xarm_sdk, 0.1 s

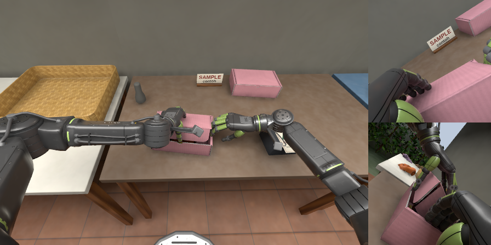R 483 -135 73, 7 57 -82, 9 81 58, 47, tips 14 16 124, 21 77 126, 4 77 125, -12 78 122, -27 80 109. L 501 11 107, 26 -18 -95, -96 10 -28, 84, tips 14 2 125, 21 -96 126, 4 -98 126, -12 -100 122, -27 -94 107. Base. Head 0 49. Camera 99 0 591, 66 0 -75, 0 -100 0
right.set_servo_cartesian([483.3, -135.4, 72.6, 144.7, 0.1, 173.4])
right.set_gripper_position(412)
right.move_thumb(14.5, 15.9, 124.4)
right.move_index(21.5, 77.5, 125.7)
right.move_middle(4.2, 77.5, 125.1)
right.move_ring(-12.3, 78.2, 121.6)
right.move_little(-27.4, 80.3, 109.3)
left.set_servo_cartesian([501.3, 10.8, 106.6, -163.8, -8.3, -98.2])
left.set_gripper_position(747)
left.move_thumb(14.2, 2.2, 125.5)
left.move_index(21.1, -96.1, 126.3)
left.move_middle(4.1, -98.1, 125.7)
left.move_ring(-12.3, -99.7, 121.7)
left.move_little(-27.0, -94.2, 107.3)
base.move(0.0, 0.0, 0.0)
head.move(0.1, 48.7)

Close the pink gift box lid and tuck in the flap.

right.set_servo_cartesian([482.0, -136.3, 63.3, 146.2, -0.5, 173.5])
right.set_gripper_position(283)
right.move_index(21.5, 77.2, 125.8)
right.move_middle(4.4, 66.6, 123.3)
right.move_ring(-12.3, 78.2, 121.5)
right.move_little(-27.4, 80.5, 109.3)
left.set_servo_cartesian([501.5, 10.6, 102.5, -165.9, -8.0, -97.9])
left.set_gripper_position(620)
left.move_thumb(15.0, -1.0, 126.1)
left.move_index(21.1, -95.7, 126.4)
left.move_middle(4.1, -97.4, 125.9)
left.move_ring(-12.4, -100.3, 121.7)
left.move_little(-27.4, -95.8, 107.1)
